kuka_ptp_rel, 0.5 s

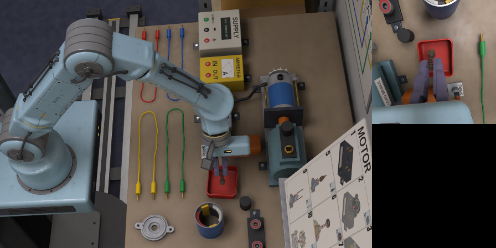R joints 4 32 5 111 -56 53 -71, 534 -86 84, 0 -44 -90, -100 0 -1, 8. Torso joints 506. Camera 606 -788 1434, -10 53 -84, 99 0 -11

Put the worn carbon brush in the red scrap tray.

PTP_REL {A1 -1.22, A2 3.59, A3 -1.21, A4 1.29, A5 -1.67, A6 -4.49, A7 5.85}
GRIP(0.2)
